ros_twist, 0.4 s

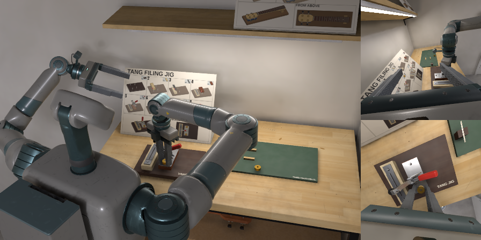R 533 97 56, -1 0 -100, -24 -97 0, 32. L 609 326 304, 42 -84 -34, -90 -42 -8, 128. Base. Camera -518 -696 1114, 69 47 -55, 53 -85 -6

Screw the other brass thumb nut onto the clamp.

right_twist: {linear: {x: 0.024, y: -0.075, z: 0.140}, angular: {x: 0.03, y: -0.17, z: 0.22}}
right_gripper: {position: 0.032}
left_twist: {linear: {x: 0.000, y: 0.000, z: 0.000}, angular: {x: 0.00, y: 0.00, z: 0.00}}
left_gripper: {position: 0.128}
cmd_vel: {linear: {x: 0.000, y: 0.000}, angular: {z: 0.000}}
